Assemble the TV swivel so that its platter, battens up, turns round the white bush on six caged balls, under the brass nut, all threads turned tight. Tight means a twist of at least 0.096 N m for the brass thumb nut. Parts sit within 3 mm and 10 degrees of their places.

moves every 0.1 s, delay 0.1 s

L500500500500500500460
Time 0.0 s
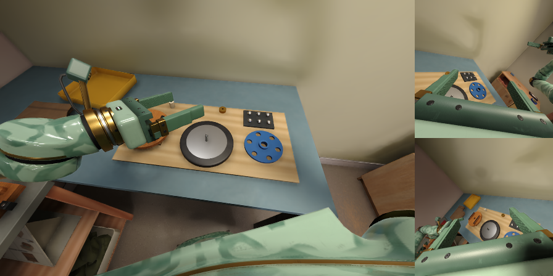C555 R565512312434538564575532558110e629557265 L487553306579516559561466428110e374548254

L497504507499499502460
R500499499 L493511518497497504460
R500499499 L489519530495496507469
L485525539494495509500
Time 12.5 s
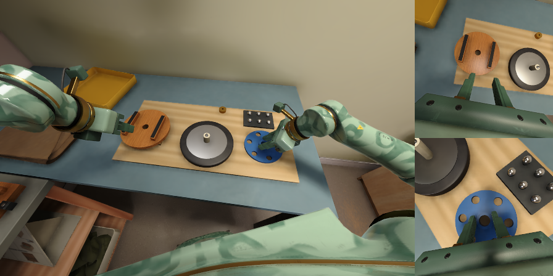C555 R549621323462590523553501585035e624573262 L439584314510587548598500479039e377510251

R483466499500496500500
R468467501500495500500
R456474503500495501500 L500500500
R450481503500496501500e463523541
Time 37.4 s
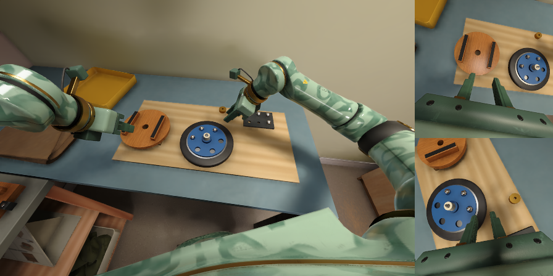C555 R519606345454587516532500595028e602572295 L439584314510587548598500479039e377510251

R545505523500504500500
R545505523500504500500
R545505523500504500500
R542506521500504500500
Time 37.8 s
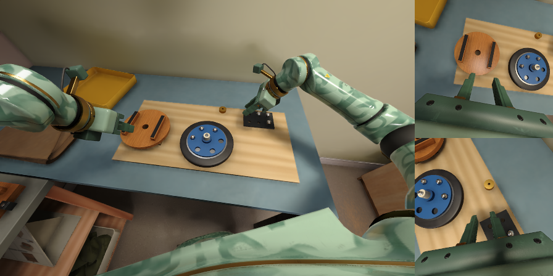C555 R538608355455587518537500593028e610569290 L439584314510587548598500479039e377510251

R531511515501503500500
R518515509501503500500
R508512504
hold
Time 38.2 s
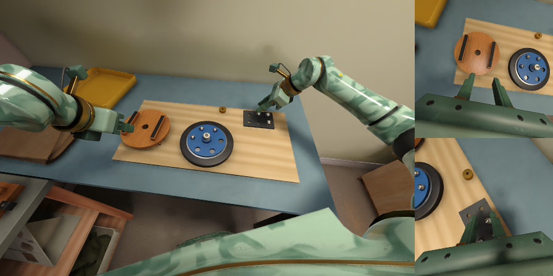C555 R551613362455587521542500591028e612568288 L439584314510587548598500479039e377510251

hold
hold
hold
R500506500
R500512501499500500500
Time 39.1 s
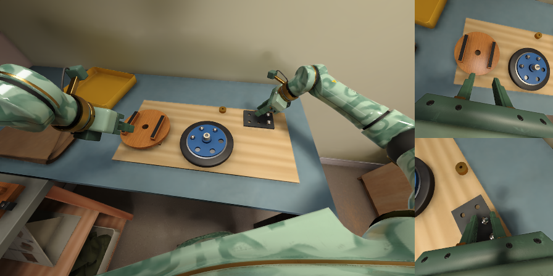C555 R552619362455587520542501591028e611571288 L439584314510587548598500479039e377510251

hold
hold
R500500500500500500485
hold
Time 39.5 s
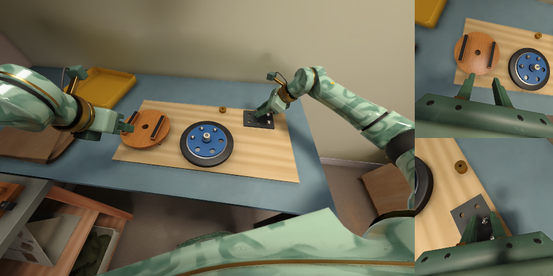C555 R552620362455587520542501591028e611571287 L439584314510587548598500479039e377510251

hold
hold
R500497500
R499485499500497499500
R496473496500495499500
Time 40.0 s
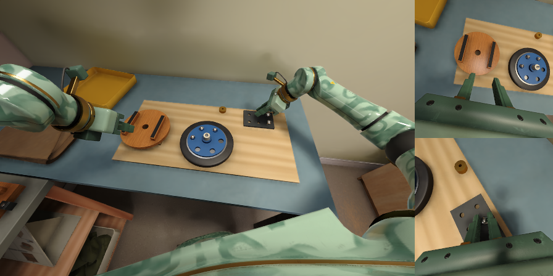C555 R552620362455587520542501591017e611571288 L439584314510587548598500479039e377510251

R483470486500493500500
R469474476500491500500
R459482469500490500500
R455489467500491500500e490507506
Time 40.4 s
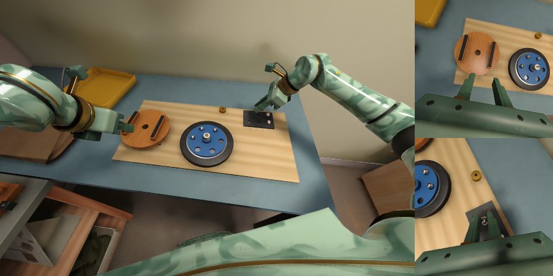C555 R545609357454588516533500594017e612567289 L439584314510587548598500479039e377510251

R454493466500491500500
R455493466500491500500
R455492467500491500500
R454493467499491500500
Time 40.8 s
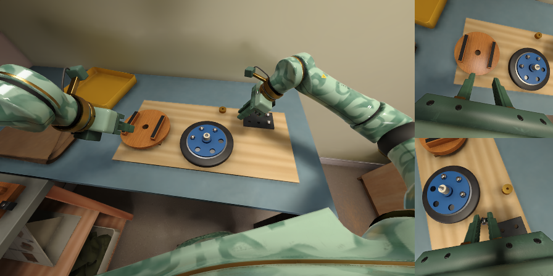C555 R526606343453588510520499598017e607570293 L439584314510587548598500480039e377510251

R454493467499491500500
R455492466500491500500
R455492466500492500500
R456494467500492500500e465509515
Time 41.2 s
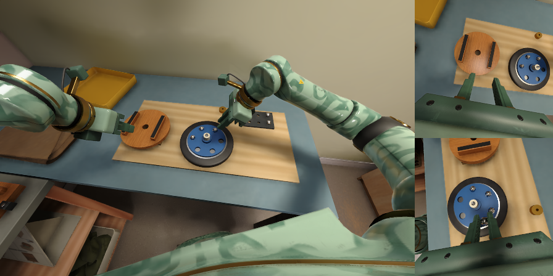C555 R507603329453588504507500600017e597573299 L439584314510587548598500480039e377510251

R460503470500491500500
R466513474500490500500
R480522484500492500500
R492525493500495500500
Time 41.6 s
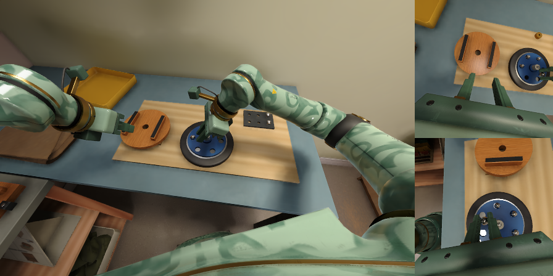C555 R490604316453588497494500600017e583577304 L439584314510587548598500480039e377510251

R499516498500497500500
R501506500
hold
hold
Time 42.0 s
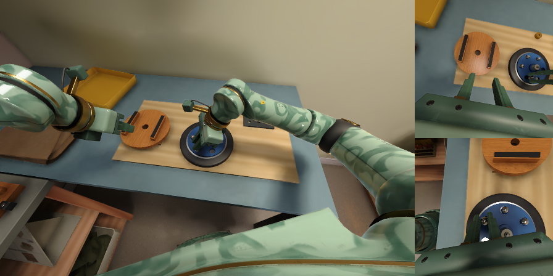C555 R488611315454588495489500599017e582579303 L439584314510587548598500479039e377510251

hold
R500504500
R500509501
R500511500
R501509500
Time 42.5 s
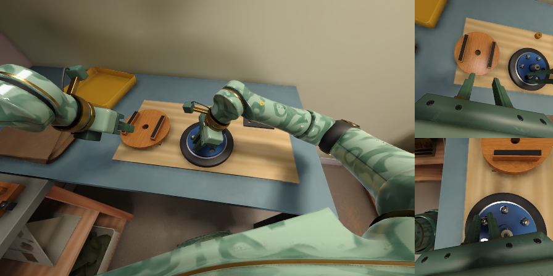C555 R488613315454588495489500599017e582580302 L439584314510587548598500479039e377510251

R500505500
R500503500500500500511
hold
hold
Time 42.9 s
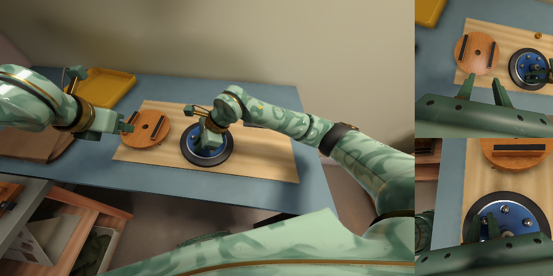C555 R488616315454588495489500599025e582581301 L439584314510587548598500480039e377510251

hold
hold
hold
R500486500500503500500
R503472501500505500500
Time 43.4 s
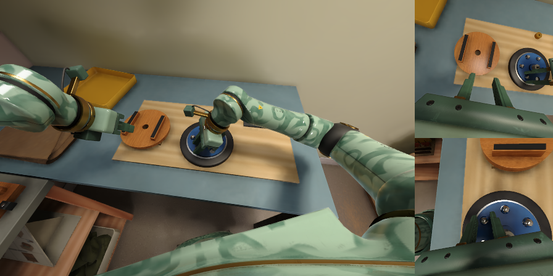C555 R488616315454588495489500599028e582581301 L439584314510587548598500479039e377510251

R513465506500507501500
R525469511500509501500e520488499
R538483517500510500500e530491490
R546498522500510500500
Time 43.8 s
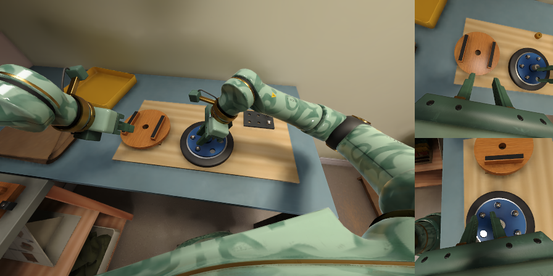C555 R493604318453588500499500600028e586576303 L439584314510587548598500479039e377510251

R550505524500509500500
R550506524500508500500
R550505524500508500500
R550505523500509500500
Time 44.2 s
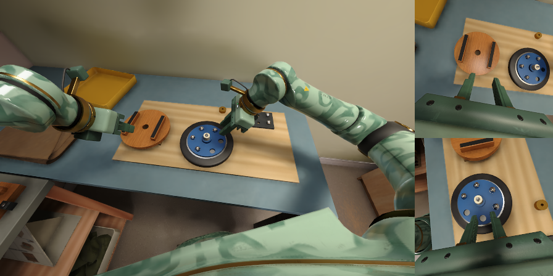C555 R513604328453588506513500599028e602573295 L439585314510587548598500479039e377510251

R550505523500509500500
R549505523500509500500
R549505524500509500500
R550505524500508500500
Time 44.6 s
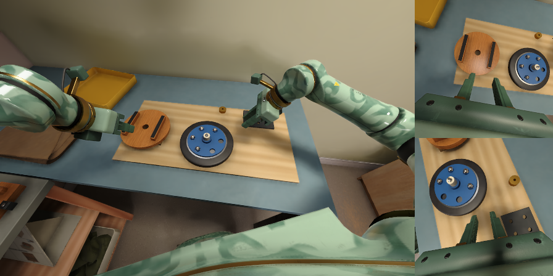C555 R534606338453588512526500597028e615567285 L439584314510587548598500479039e377510251

R550506523500508500500
R547508522500509499500
R534514516500508499500
R519519509501506500500
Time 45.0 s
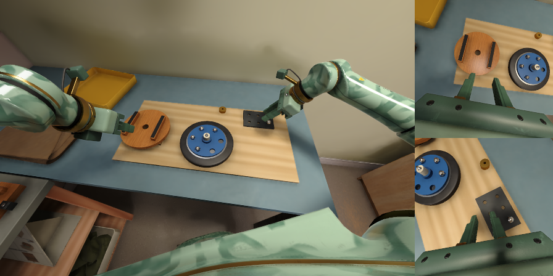C555 R555609348455588518538501593028e621561279 L439584314510587548598500479039e377510251

R508514503
hold
R500500500
hold
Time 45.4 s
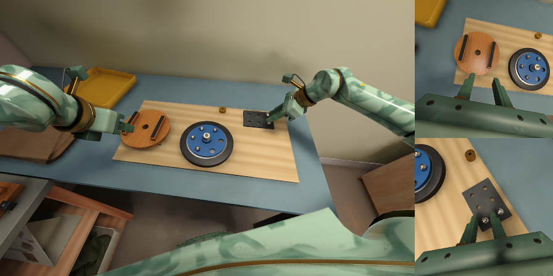C555 R560615350456588521542500591028e622562278 L439584314510587548598500479039e377510251

hold
hold
R500506499
R500512500499500500500e497509500
R500513500e496510500
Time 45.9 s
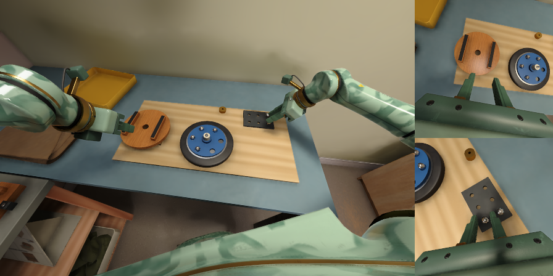C555 R560617350456588520542500591028e622562278 L439584314510587548598500479039e377510251

R499510500
R500506499
R500503499
R500501500
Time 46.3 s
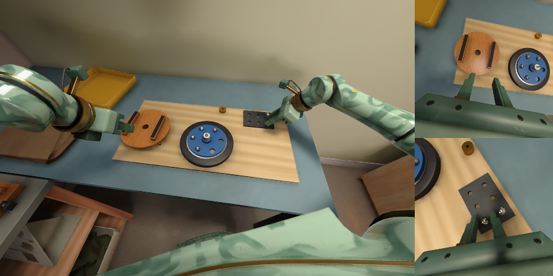C555 R560620350456588520542501591028e621566278 L439584314510587548598500479039e377510251

R500500500500500500485
hold
hold
hold
R500497500
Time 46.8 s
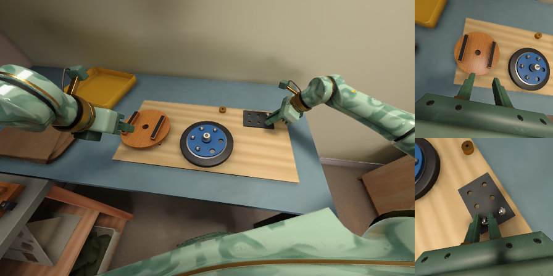C555 R560621350456588520542501591017e621566278 L439584314510587548598500479039e377510251

R498487499500499500500
R494477496500497500500
R481475489500494499500
R467479482500493499500
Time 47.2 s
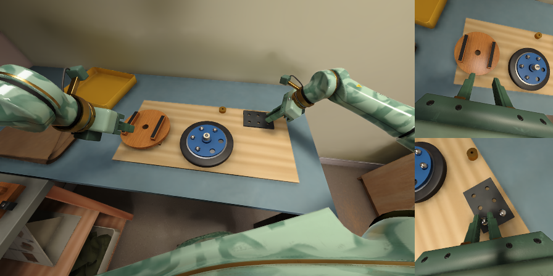C555 R558614350456588519540500592017e621564278 L439584314510587548598500480039e377510251

R457486478500493500500
R455492477500494500500
R454495476500494500500
R453495476500494500500
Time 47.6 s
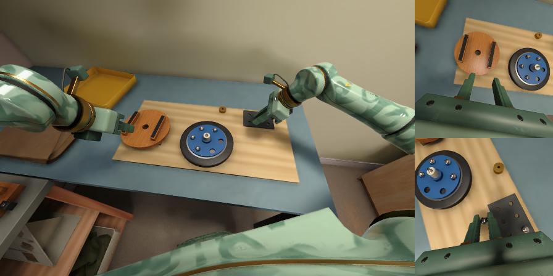C555 R541609340455588514531500595017e618565282 L439584314510587548598500480039e377510251

R453495476500493500500
R454495477500493500500
R455496477500494500500
R457498477500494500500
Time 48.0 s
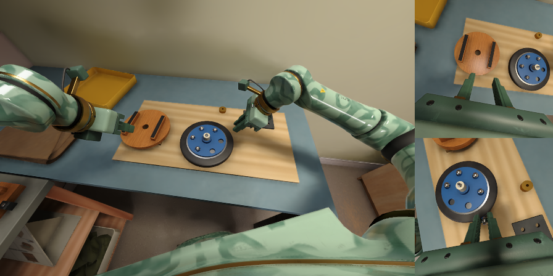C555 R521607331455589510521500598017e609571289 L439584314510587548598500480039e377510251

R468506483500495500500
R481513490500496500500
R493511496
R498504498500499501500
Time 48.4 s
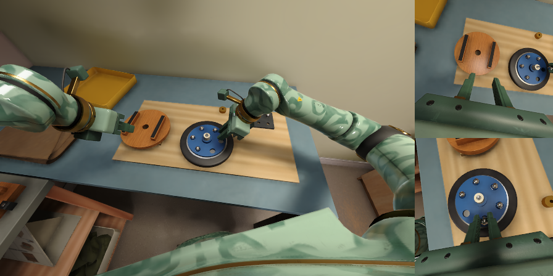C555 R509611324455589507514500599017e600576295 L439584314510587548598500480039e377510251

hold
hold
hold
R501505500
R500509499e498507496
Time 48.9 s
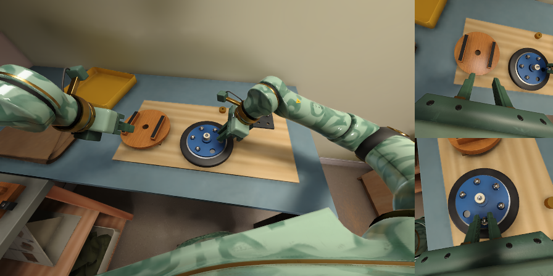C555 R509611324454588507514500599017e600577294 L439584314510587548598500479039e377510251

R500510499
R500508500
R500505500
R500503499500500500511
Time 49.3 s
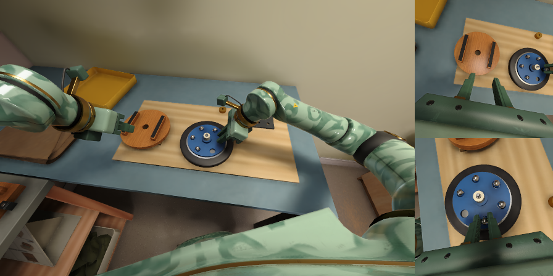C555 R509615324454588507514500599017e600579293 L439584314510587548598500479039e377510251

R500502499
hold
hold
hold
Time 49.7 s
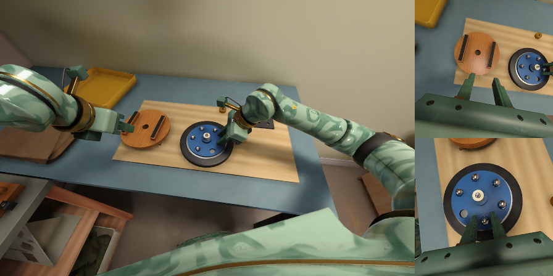C555 R509616324454588507514500599028e600579292 L439584314510587548598500480039e377510251

hold
R501485501500502500500
R505472503500505500500
R520473513500507500500
R535483524500508501500
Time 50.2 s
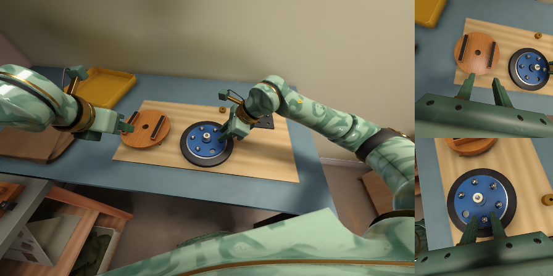C555 R510609325454588509519500598028e600577294 L439584314510587548598500479039e377510251

R544494530500508501500
R547501532500508501500
R547504532501508500500
R546504532501508500500
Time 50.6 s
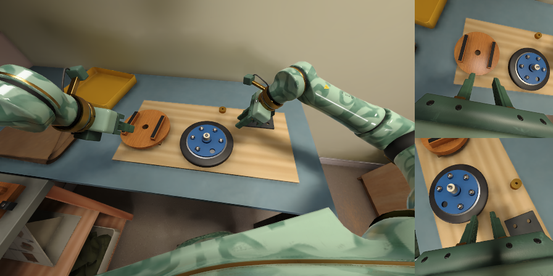C555 R529607338454588514530500595028e610570289 L439584314510587548598500479039e377510251

R547504532500508501500
R547504532500508501500
R547504532501508500500e507496494
R545506531501508500500
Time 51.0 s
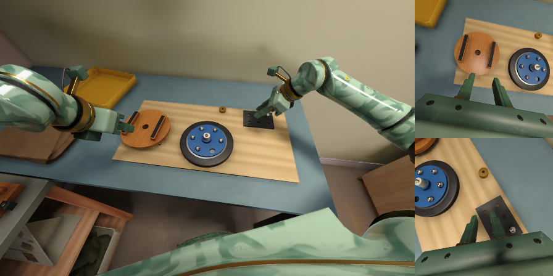C555 R549609352455587520541500591028e616566284 L439584314510587548598500479039e377510251

R534512523500507500500
R522516515500506500500
R509512506
R502505501
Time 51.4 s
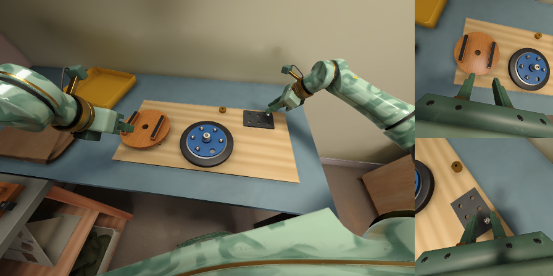C555 R562614361457587524550501587028e617566283 L439584314510587548598500479039e377510251

hold
hold
R500499500
hold
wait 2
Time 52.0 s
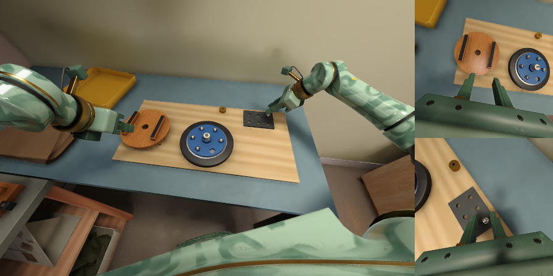C555 R562614361457587524550500587028e617566283 L439584314510587548598500479039e377510251

R500506499
R500512500
R500513500
R500510500
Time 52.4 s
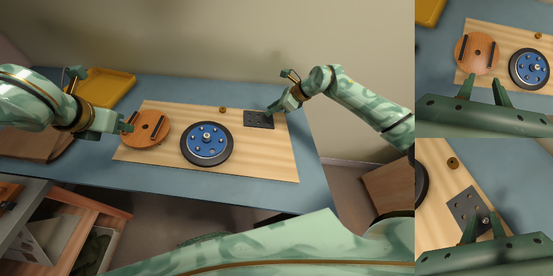C555 R562618361457587524550500587028e617567283 L439584314510587548598500479039e377510251

R500506499
R500503499
hold
hold
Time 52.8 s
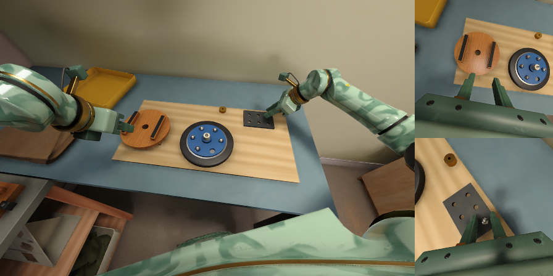C555 R562620361457587524550500587028e616569282 L439584314510587548598500479039e377510251

R500499500500500500485
hold
hold
hold
R500497499
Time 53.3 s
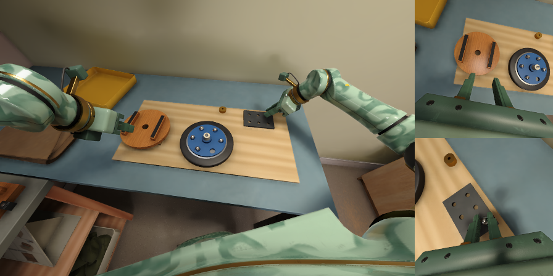C555 R562620361457587524550500587017e616569283 L439584314510587548598500479039e377510251

R498486497500497500500
R493474493500494499500
R479474483500491499500
R465481472500489499500
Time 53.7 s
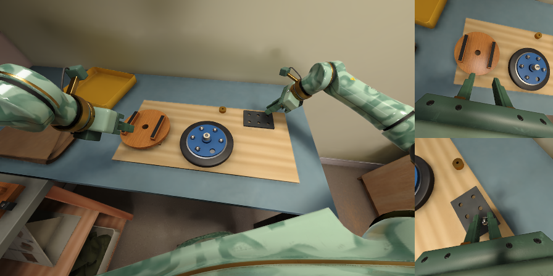C555 R559613359457587522545500589017e617566283 L439584314510587548598500480039e377510251

R457489466500489500500
R455494464499489500500
R454496464499489500500
R454495465500489500500
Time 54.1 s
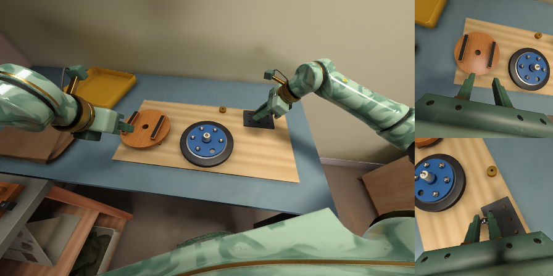C555 R541609345455588514530500595017e616566284 L439584314510587548598500480039e377510251

R455495465500490500500
R455496464499490499500
R455495464500489499500e476515515
R455495465500489500500
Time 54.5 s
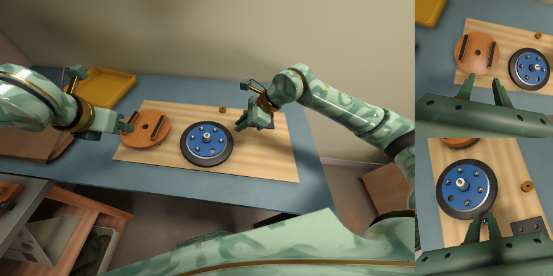C555 R522607330454589507515500599017e610570289 L439584314510587548598500480039e377510251

R455496464499490500500
R457498466499490500500
R468508475500491500500
R481516485500492500500
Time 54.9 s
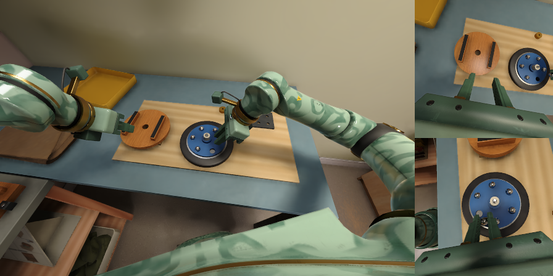C555 R504607316454589500500500600017e598576296 L439584314510587548598500480039e377510251

R493513493
hold
R500500499
hold
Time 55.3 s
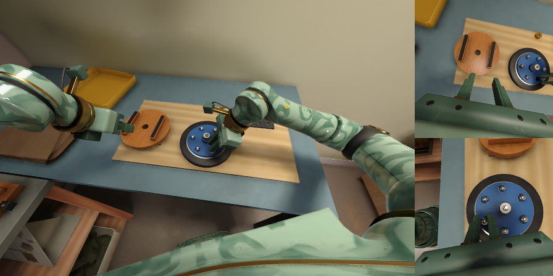C555 R501611313454589497495500600017e594579297 L439584314510587548598500479039e377510251

hold
hold
R501504500
R501509500
R500511500
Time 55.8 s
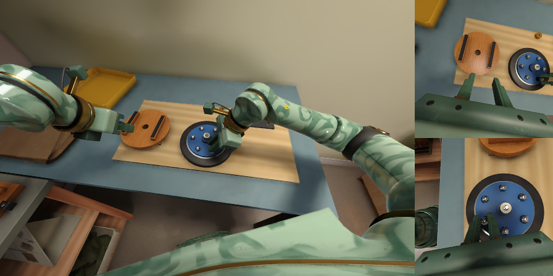C555 R501612313454589497495500600017e594579297 L439584314510587548598500479039e377510251

R500509500
R500505499
R500503499500500500511
hold
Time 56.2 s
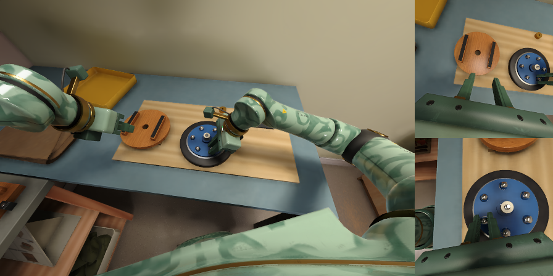C555 R501616313454589497495500600019e594580295 L439584314510587548598500479039e377510251

hold
hold
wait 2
R501487500499506498500 L504503509
R502474500497513496500 L509507519
